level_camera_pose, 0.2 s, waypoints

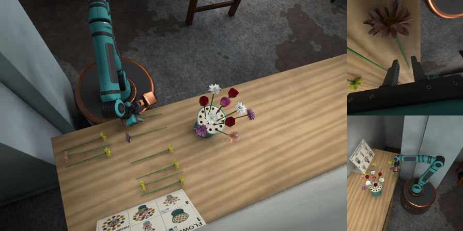R -56 1123 428, 49 86 18, -34 0 94, 28. Base. Camera 1968, 10 92 37, 99 -11 0
R486781357549586518466500594028 B500500500

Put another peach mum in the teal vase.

R489787358549585518466500594028
